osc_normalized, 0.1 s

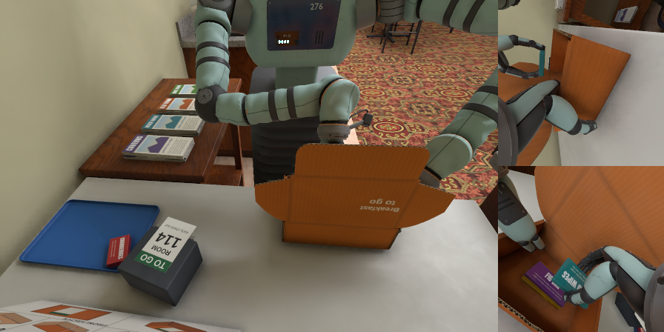R 478 59 892, 0 -3 -100, 100 -4 0, 45, tips 12 7 104, 18 64 105, 3 65 105. L 516 186 813, 50 -2 -87, 2 100 -1, 36, tips 13 -16 105, 18 -64 105, 4 -64 105. Base. Camera 894 -72 1324, -75 -9 -66, -7 100 -6

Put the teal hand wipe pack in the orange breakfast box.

[0.004, 0.022, -0.121, 0.000, 0.000, 0.000, 0.25, 0.000, 0.000, 0.000, 0.000, 0.000, 0.000, 0.000, 0.000, 0.000, 0.000, 0.000, 0.000, 0.000, 0.000, 0.000, 0.12, 0.000, 0.000, 0.000, 0.000, 0.000, 0.000, 0.000, 0.000, 0.000, 0.000, 0.000, 0.000]
